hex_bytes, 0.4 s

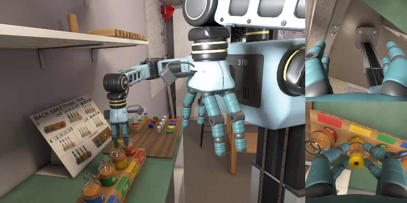R -136 319 684, -1 100 0, 6 0 -100, 23, tips 19 -19 131, 19 20 131, -19 22 132, -19 -21 131. L 98 154 351, 0 100 0, -26 0 96, 112, tips 19 66 131, 19 -66 131, -19 -66 131, -19 66 131. Base. Camera 485, -2 25 97, 100 6 0

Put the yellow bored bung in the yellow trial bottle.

809804849800800800C9F8008008008008008008007EA7F88008197F3800800800800800800000800800800800800800800800800800800800800800800
